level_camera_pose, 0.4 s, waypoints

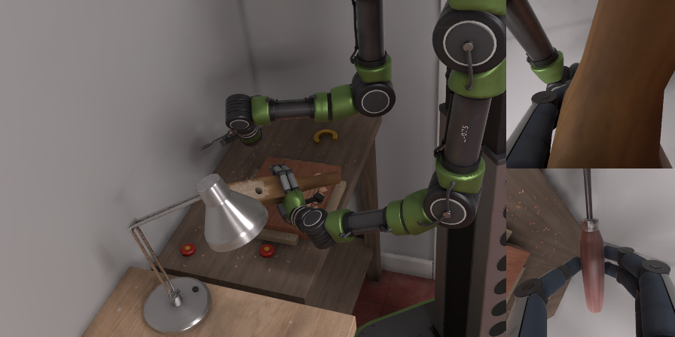R -199 1082 1538, -18 46 87, -36 -85 38, 22, tips 0 -17 144, 12 22 146, -12 21 146. L -110 1055 1285, -33 -38 87, -35 90 26, 0, tips 0 0 142, 12 -2 144, -12 -8 142. Base. Camera 1275, -10 63 77, 99 16 0
R450770635482546587464415538022t500500500i500500500m500500500 L473764571467462587465590526000t500500500i500500500m500500500 B500500500

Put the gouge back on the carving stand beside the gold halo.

R465790660496570571427449545007t500524489i500480493m500479492 L473764571467464587464590524000t500482488i500518490m500503499
